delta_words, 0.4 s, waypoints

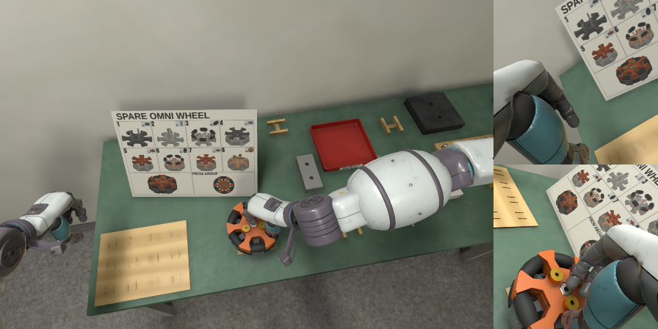R 18 798 281, -4 100 3, -74 -6 67, 28, tips 20 32 153, 34 81 154, 8 79 154. L -438 698 243, 0 100 0, 13 0 -99, 14, tips 21 -34 153, 23 -82 155, 8 -54 93. Base. Camera 1687, -3 86 51, 100 3 0

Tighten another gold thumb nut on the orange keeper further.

R right 53 up 53 away 10 tipnear 1 open 21t501489500i500512500m501514500 L right 0 open 1t500500500i500500500m500500500 B500500500
